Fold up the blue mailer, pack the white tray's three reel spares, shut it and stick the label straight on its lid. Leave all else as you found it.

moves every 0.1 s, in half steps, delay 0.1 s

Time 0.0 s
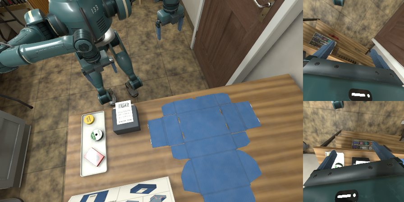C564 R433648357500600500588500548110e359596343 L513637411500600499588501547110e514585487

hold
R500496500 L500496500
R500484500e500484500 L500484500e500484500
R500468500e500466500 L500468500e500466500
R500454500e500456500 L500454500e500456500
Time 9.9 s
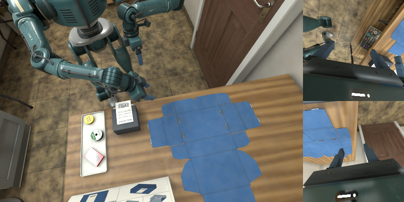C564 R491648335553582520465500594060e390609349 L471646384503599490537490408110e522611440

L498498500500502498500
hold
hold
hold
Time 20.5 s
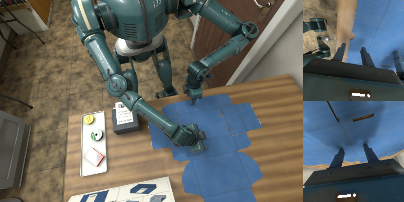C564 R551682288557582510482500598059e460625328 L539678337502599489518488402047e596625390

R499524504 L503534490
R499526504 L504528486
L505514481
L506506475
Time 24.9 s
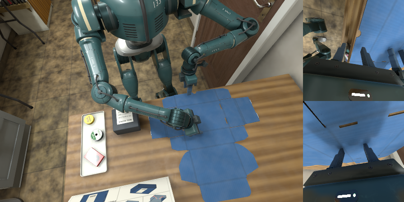C564 R548682305557581510482500598059e445629323 L536679351505597477518476405047e600627400

R499514506
hold
hold
L500498500
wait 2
L500502498
hold
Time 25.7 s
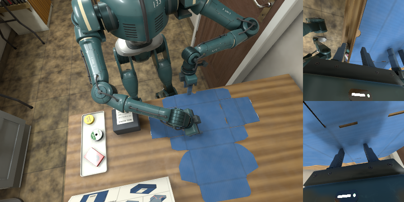C564 R548682305557581510482500598059e445629323 L536679351505597477518476405047e600627399

R500506502
R501492496e503488496
R505486477500502500500e515482496
R516488446498506500500
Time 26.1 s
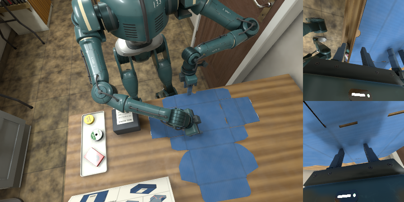C564 R548681305556582511481500598060e445629322 L536679351505597477518476405047e600627399

R517504442500506500500
R509522467
R501524494
R498514516
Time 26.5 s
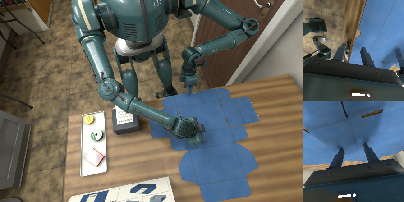C564 R551682295557582509485499599059e453627324 L536679351505597477518476405047e600627399

R496514530
R494514538
R495514532
R497514518
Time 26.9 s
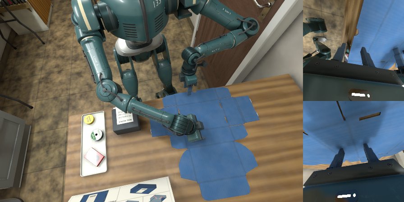C564 R550682299558581509485500599059e449628324 L536679351505597477518476405047e600627399

hold
hold
L500500500
R499516508 L508508497500502500500
L525524492500508500500
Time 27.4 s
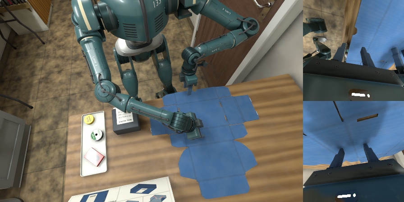C564 R550682301558581509485500599059e448628323 L536679351505597477518476405047e600627399

R499518506 L528530488500508500500
L516520488
L506510487
L502504484
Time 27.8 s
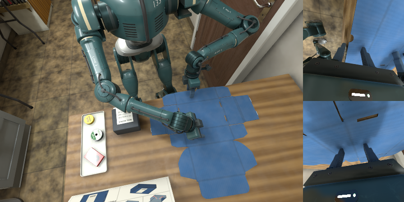C564 R550682301558581509485500599059e448629323 L540684349504597476514476404047e601627403

L502498486
L501490490502500500500
L502482488504500501500
L502478486506500501500
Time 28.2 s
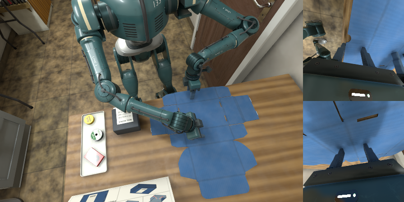C564 R550682301558581509485500599059e448629323 L541684347504597478514478404047e601627402

L503474482506500503500
L503470478506500503500
L504468474508500501500
L504468470506500501500
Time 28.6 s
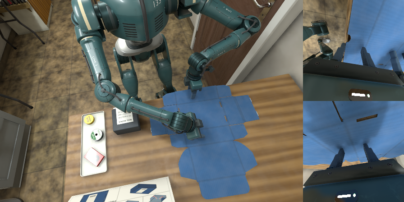C564 R550681300558581509485500599059e448629323 L541679346502599485514485402048e601624399

L507468465502500502500
L509470463499500506500
L515478456497498510500e506482499
L523492451494500513500
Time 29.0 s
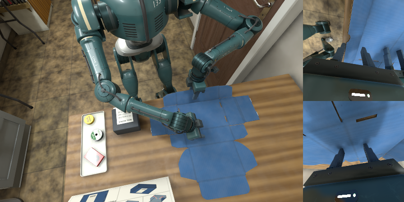C564 R550682300558581508485500599059e448629323 L541672341499600490513490401047e600621395

L532500450493500517500
L538502449495500521500
L542506448495502519500
L544512450495502518500
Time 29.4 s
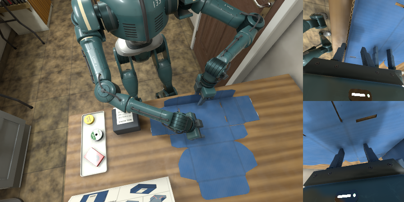C564 R550682300558581509485500599059e448629323 L547670331486598487515490402047e601620397

L541518453495500518500
L534526463496500514500
L524526471497500510500
L514522484
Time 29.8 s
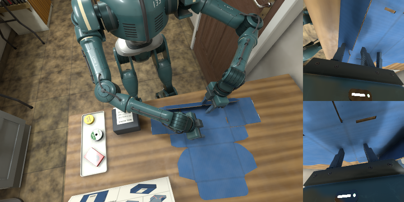C564 R550682301558581509485500599059e448629323 L554673322473595486515490402047e601622398

L512520490
L509518493
hold
hold
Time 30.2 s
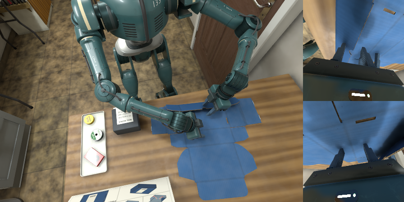C564 R550682301558581508485500599059e448629324 L555675321470594486516490402047e601623398

hold
hold
L514504502
L525482510
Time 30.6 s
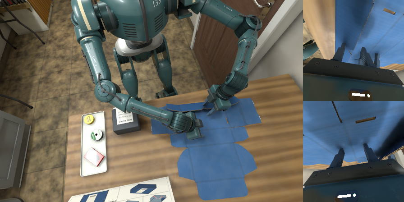C564 R550682301558581509485500599059e448629323 L555675321470594486516490402047e601623398

L538454520498500498523
L544430531
L549432550500500502500
L555454569501502508500
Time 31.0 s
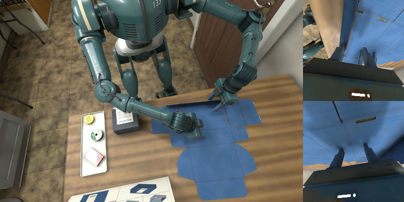C564 R550682301558581509485500599059e448629323 L562665325471594485516489402059e604619404

L555478583504502511500
L553492591506502513500
L555496593506502515500
L555500591506502515500
